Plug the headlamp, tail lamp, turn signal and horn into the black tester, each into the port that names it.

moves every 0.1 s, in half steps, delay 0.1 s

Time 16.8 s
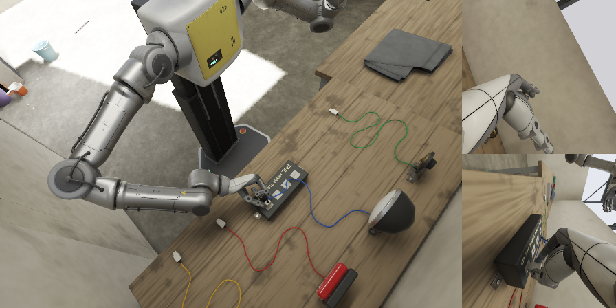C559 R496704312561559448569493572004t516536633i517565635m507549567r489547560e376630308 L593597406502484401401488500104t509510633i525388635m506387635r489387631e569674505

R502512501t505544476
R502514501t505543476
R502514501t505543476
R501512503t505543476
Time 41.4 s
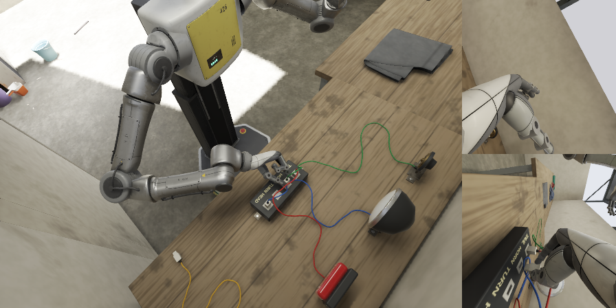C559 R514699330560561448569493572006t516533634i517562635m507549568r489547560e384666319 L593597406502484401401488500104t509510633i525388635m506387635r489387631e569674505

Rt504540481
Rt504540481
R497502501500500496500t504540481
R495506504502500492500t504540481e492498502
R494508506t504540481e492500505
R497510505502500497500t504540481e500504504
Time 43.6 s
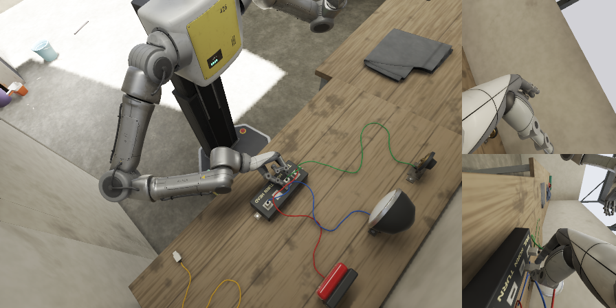C559 R514701330562560449569489572006t516533634i517562635m507549568r489547560e383667320 L593597406502484401401488500104t509510633i525388635m506387635r489387631e569674505

Rt504540481
Rt503540481
Rt503540481
Rt503540481
R497498501497500501500t503540481
R497500501t503540481
R497504501t503540481
R499508502t503540481
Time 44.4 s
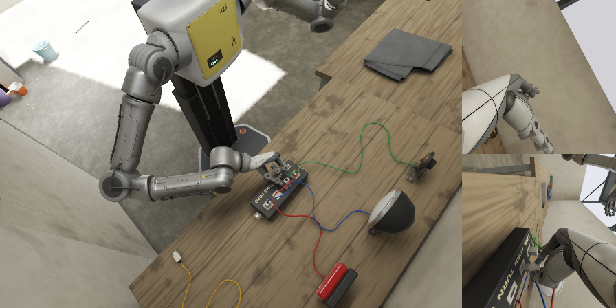C559 R514701330562559449569490572006t516533634i517562635m507549568r489547560e383667320 L593597406502484401401488500104t509510633i525388635m506387635r489387631e569674505

R499508502t503540481
R499508502t503540481
R499508502t503540481
R500508500t503540481
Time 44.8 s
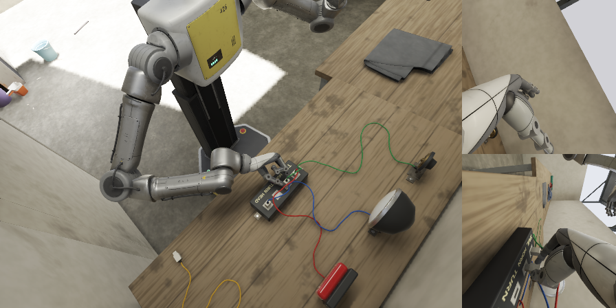C559 R514703330562559449569490572006t516533634i517562635m507549568r489547560e383668321 L593597406502484401401488500104t509510633i525388635m506387635r489387631e569674505

Rt503540481
Rt503540481
Rt503540481
Rt503540481
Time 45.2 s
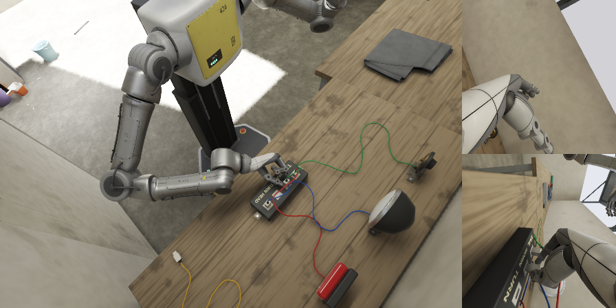C559 R514703330562559448569490572006t516533634i517562635m507549568r489547560e383668321 L593597407502484401401488500104t509510633i525388635m506387635r489387631e569674505

Rt505546476i510455471
R498508499t505547474i510454469
R500510500t505547474
R500512500t505546475i511453468
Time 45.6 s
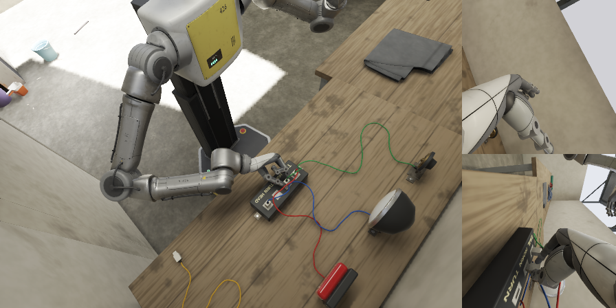C559 R514703330562559448569490572005t516534634i517563636m507549568r489547560e383668321 L593597407502484401401488500104t509510633i525388635m506387635r489387631e569674505

R500512500t504544476i510451467
R499516502t504544476
R501516503t504544476
R500518500t506545474i510452469e507500497
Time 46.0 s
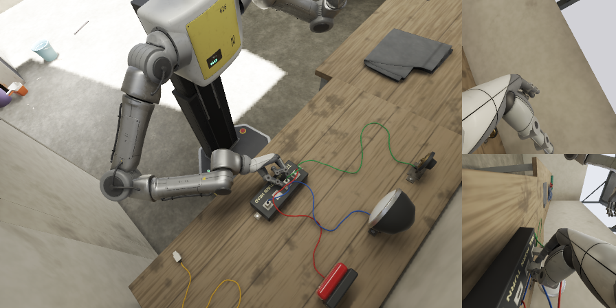C559 R514704330562559448569490572005t516535633i517564635m507549568r489547560e383668321 L592597407502484401401488500104t509510633i525388635m506387635r489387631e569674505

R501520498t506546474e505498496
R501522498t506545474e505502499
R503522499t506545475e504504500
R503524499t506545475
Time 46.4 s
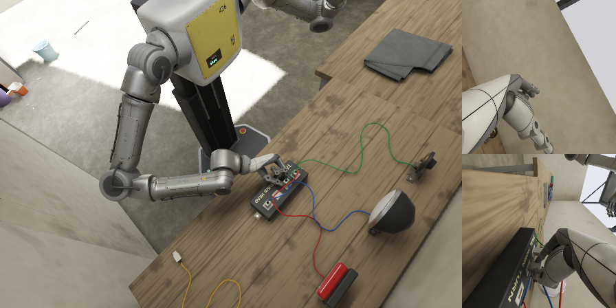C559 R514705330563558448569490572005t516536633i517565635m507549568r489547560e383668321 L592597407502484401401488500104t509510633i525388635m506387635r489387631e569674505

Rt506545475
Rt506545475
Rt506545475
Rt507545475
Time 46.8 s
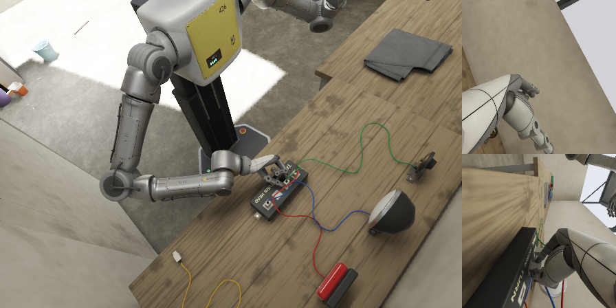C559 R514706330562558448569490572005t516536633i517564635m507549568r489547560e383668321 L592597406502484401401488500104t509510633i525388635m506387635r489387631e569674505

Rt506545475
R501512503t506545475
R501504503t506545475
R502498501t506545475
R501496503t507545475
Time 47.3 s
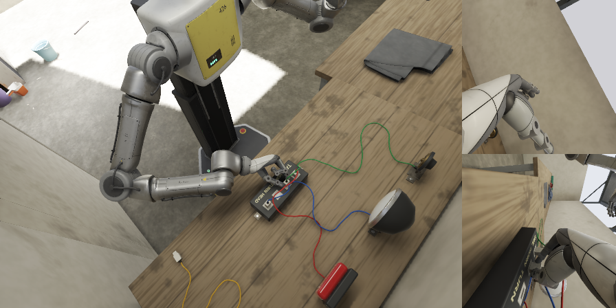C559 R514705330562559448569490572005t516536633i517564635m507549568r489547560e383668321 L593597406502484401401488500104t509510633i525388635m506387635r489387631e569674505

R501494503t506545475
Rt506545475
Rt506545475
Rt506545475
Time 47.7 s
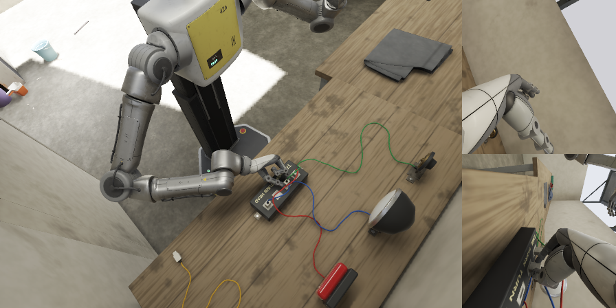C559 R514705330562560449569490572005t516536633i517565635m507549568r489547560e383668321 L593597406502484401401488500104t509510633i525388635m506387635r489387631e569674505

Rt506545475
R501496503t503525491i505473489
R501498503t500499500i500499500
Ri501501500
R498498503
